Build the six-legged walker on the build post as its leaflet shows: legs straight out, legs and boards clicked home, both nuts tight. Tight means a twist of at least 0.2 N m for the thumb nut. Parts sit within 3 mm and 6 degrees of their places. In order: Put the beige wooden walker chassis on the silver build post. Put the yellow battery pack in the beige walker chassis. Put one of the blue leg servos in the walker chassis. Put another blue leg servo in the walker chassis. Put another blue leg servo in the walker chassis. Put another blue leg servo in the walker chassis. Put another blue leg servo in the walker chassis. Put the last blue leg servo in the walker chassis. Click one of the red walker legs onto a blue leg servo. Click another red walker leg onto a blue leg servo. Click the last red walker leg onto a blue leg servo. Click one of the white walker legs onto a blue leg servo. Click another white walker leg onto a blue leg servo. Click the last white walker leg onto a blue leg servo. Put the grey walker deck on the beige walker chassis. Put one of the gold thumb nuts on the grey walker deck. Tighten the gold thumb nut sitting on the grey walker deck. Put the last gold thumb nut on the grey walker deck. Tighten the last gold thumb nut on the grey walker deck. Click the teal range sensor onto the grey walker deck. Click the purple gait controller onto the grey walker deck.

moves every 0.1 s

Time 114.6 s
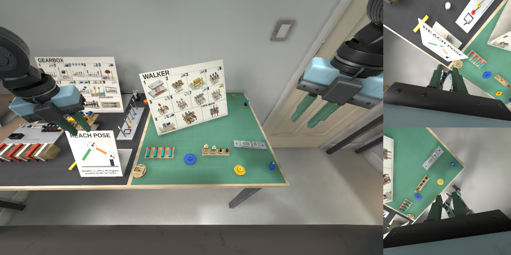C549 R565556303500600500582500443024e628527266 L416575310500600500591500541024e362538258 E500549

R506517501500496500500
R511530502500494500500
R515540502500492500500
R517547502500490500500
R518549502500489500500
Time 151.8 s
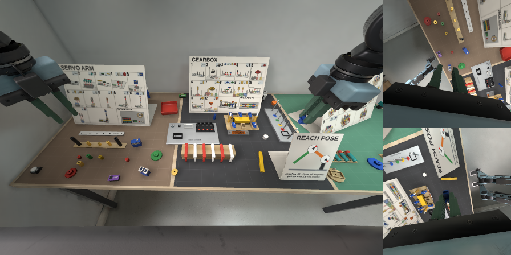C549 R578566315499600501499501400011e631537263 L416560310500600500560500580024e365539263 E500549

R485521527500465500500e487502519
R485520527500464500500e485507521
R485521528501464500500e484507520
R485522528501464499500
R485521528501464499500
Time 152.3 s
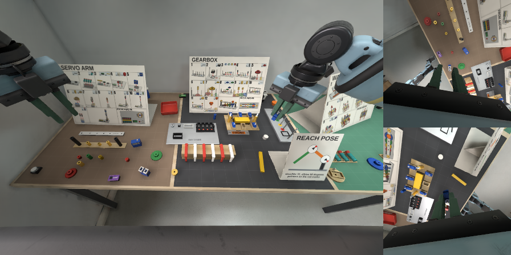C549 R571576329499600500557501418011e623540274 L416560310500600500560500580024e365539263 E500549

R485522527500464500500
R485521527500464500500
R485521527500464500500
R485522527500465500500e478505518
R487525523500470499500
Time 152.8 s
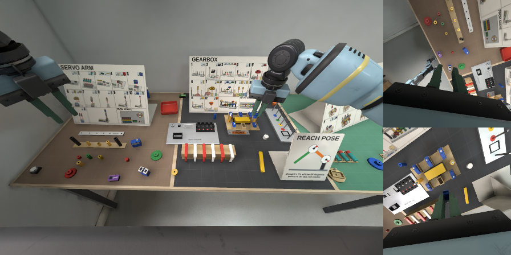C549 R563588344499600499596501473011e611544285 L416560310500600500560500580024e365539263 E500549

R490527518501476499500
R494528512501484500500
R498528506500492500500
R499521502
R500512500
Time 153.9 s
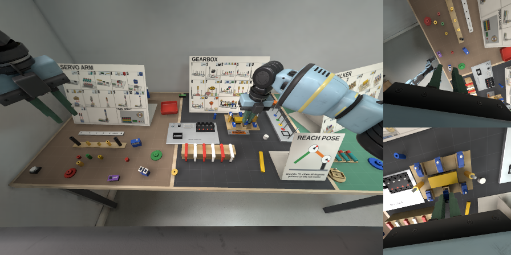C549 R559604349499600500600501498011e606551288 L416560310500600500560500580024e366539263 E500549

R499511500
R499512500
R500511500
R500508500
R500505500
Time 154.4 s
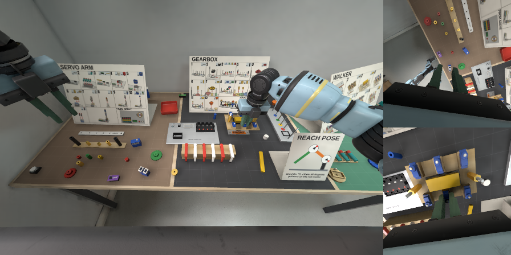C549 R559610349499600500600501498011e606554287 L416560310500600500560500580024e366539263 E500549

R500503500
hold
hold
hold
R500502500500500500514
R500502500500500500513
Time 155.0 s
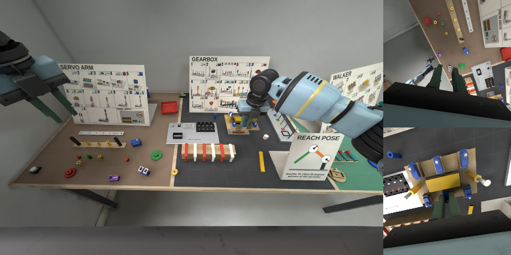C549 R559610349499600500600501498012e606554288 L416560310500600500560500580024e366539263 E500549

hold
hold
R500497500 L500502500
R500493500 L500505499e498499497
R499484500 L500511499e496496493
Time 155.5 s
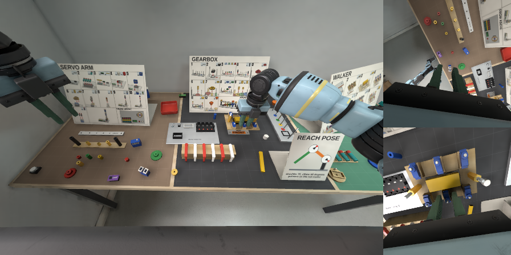C549 R559610349499600500600501498024e606554288 L416561309500600500560500580024e365539263 E500549

R498473499 L499517499e495496491
R492470494 L499521499e494498490
R484475486 L499522499e495501492
R474482478 L499518499
R465491471 L499513499
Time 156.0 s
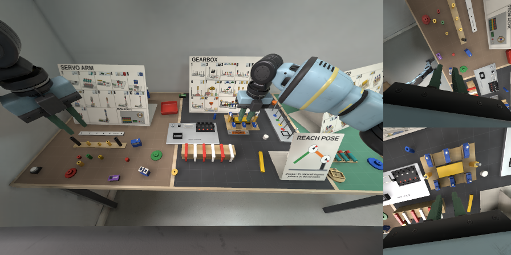C549 R554597345499600501600501498024e606549288 L416571309500600500560500580024e363539259 E500549

R460497467500499500500e492499505 L500507500
R459501466e490499506 L500503500
R463506469
R471514475499499500500
R480523483
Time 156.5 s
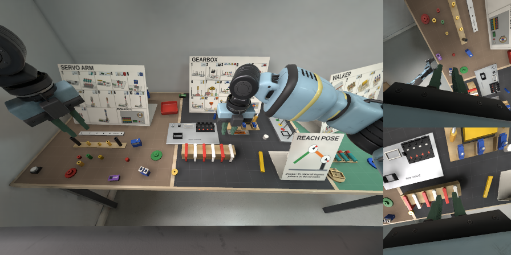C549 R532599327500600500600500500024e601551291 L416574309500600500560500580024e362539258 E500549

R490531492
R497529497500500500500
R500520499
R500510500
R500504501
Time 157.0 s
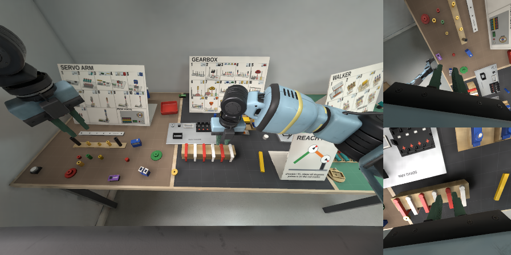C549 R529611324500600500600500500024e599557291 L416573309500600500560500580024e362539258 E500549

hold
hold
hold
R501504499500501500500
R502508498500502500500
R502512498
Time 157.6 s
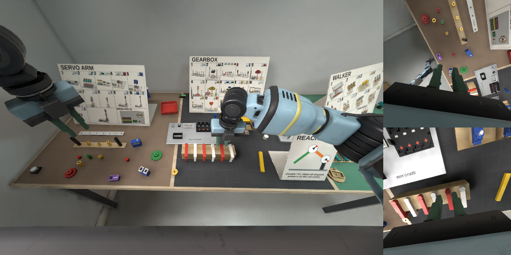C549 R530613324500600500600500499024e599558290 L416573309500600500560500580024e362539258 E500549

R502513499500502500500
R501511500
R500508500
R500504500
R500501500
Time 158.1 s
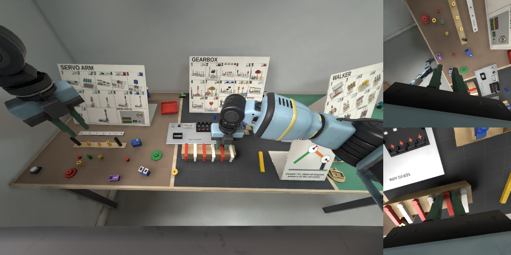C549 R530618324500600500600500496024e599561290 L416573309500600500560500580024e362539258 E500549

hold
hold
R500500500500500500482
hold
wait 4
R500498500
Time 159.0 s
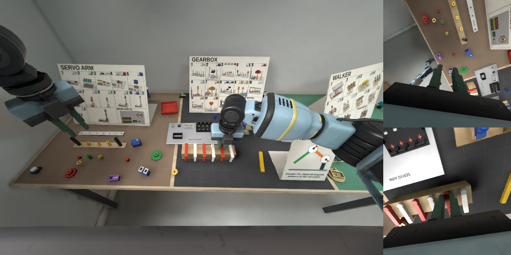C549 R530618324500600500600500496013e599561290 L416573309500600500560500580024e362539258 E500549

R500494500
R500484500e502489502
R500472500
R500462500
R500454500
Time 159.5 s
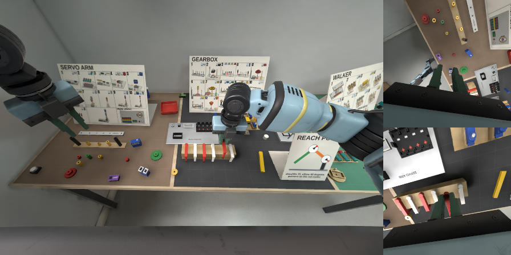C549 R530606324500600500600500497013e600554291 L416573309500600500560500580024e362539258 E500549

R501452502
R504455506
R511466515
R519480526e503486499
R525491534500499501500
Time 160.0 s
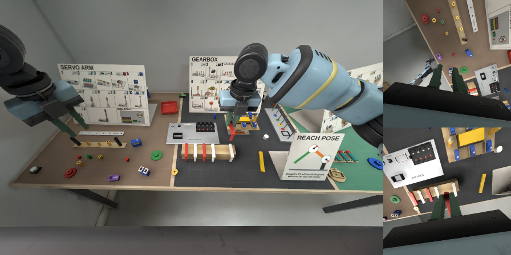C549 R535586330500600500600500497013e601544292 L416573309500600500560500580024e362539258 E500549

R528498538
R526508535
R519520527
R512529517
R505534507500499499500
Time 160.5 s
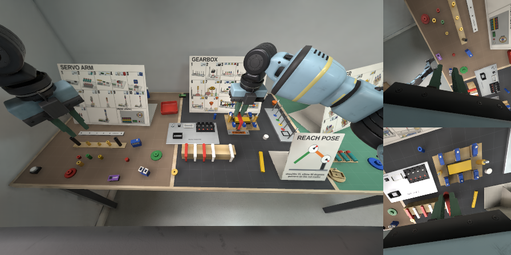C549 R547593346499600500600501498013e600547291 L416573309500600500560500580024e362539258 E500549

R501530501
R500520500
R500510500
hold
hold
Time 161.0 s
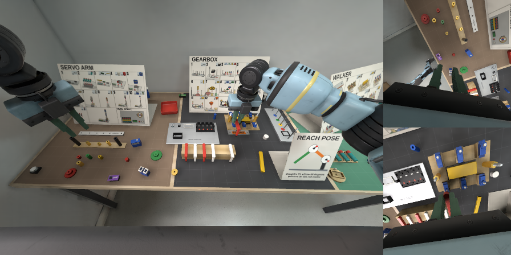C549 R547602347499600500600501498013e600551291 L416573309500600500560500580024e362539258 E500549

R500500500
hold
R500502500
R500504499500501500500e502498499
R500506499
R501508499
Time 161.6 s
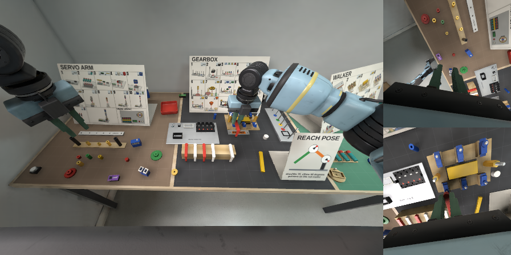C549 R547604347499600500600501497013e600551291 L416573309500600500560500580024e362539258 E500549

R500510499
R500508500501500500500
R500506500
R500506500
R500504500
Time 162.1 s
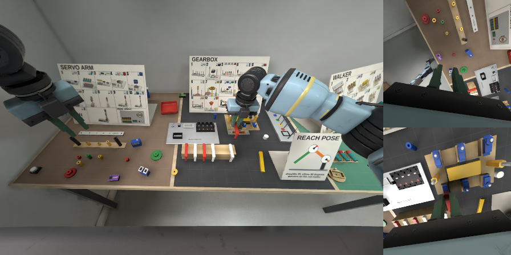C549 R547607347499600501600501497013e601553291 L416573309500600500560500580024e362539258 E500549

hold
R500501500
R500497500
R500495501
hold
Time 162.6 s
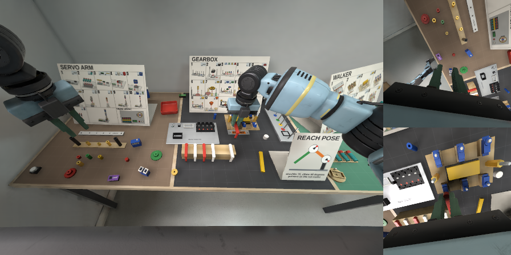C549 R547606347499600500600501497013e601552291 L416573309500600500560500580024e362539258 E500549

R500499500
hold
hold
R500502500
R500504500
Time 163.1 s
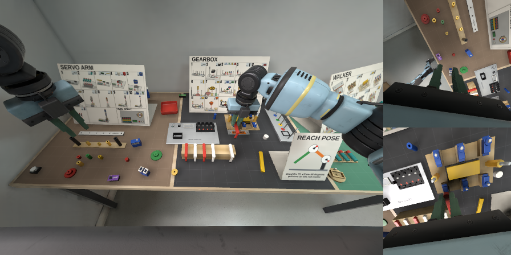C549 R547607347499600501600501497013e601553291 L416573309500600500560500580024e362539258 E500549

hold
hold
hold
R500500500500500500515
R500500500500500500511
hold
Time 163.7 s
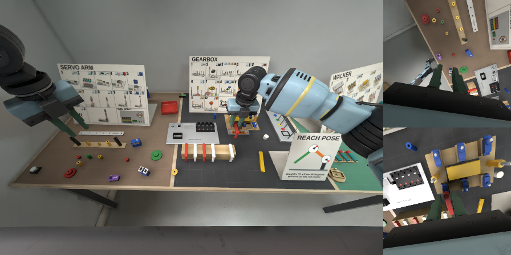C549 R547607346499600500600501497024e601553291 L416573309500600500560500580024e362539258 E500549

hold
R500498500
R500495500
R499488499
R497481498
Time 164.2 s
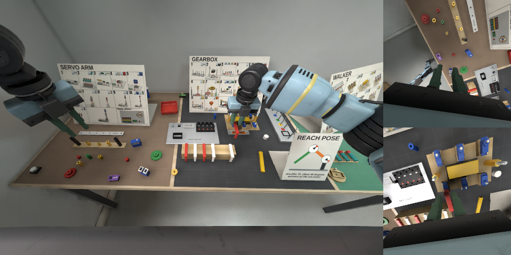C549 R547603346499600501600501497024e601552291 L416573309500600500560500580024e362539258 E500549

R490480495
R481485489
R472494483
R464502479500499500500e487500506
R460508476
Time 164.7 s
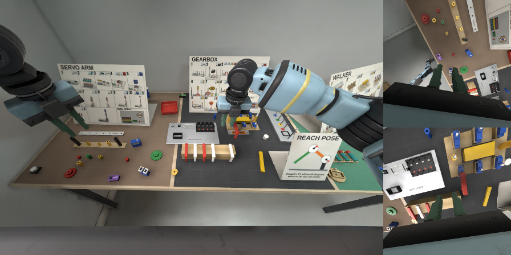C549 R533599338500600501600500498024e597550293 L416573309500600500560500580024e362539258 E500549

R458509475499499500500
R460511476499499500500
R462511478
R468514481
R477518486500499500500
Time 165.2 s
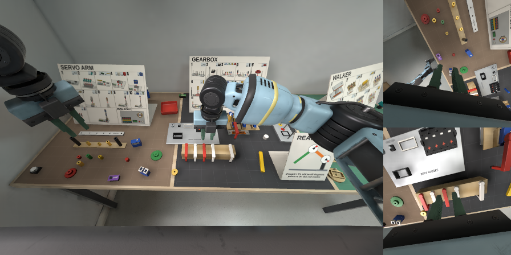C549 R513606326500600500600500499024e585555297 L416573309500600500560500580024e363539258 E500549

R487518492
R495514497
R499508499
R500503500
hold
hold
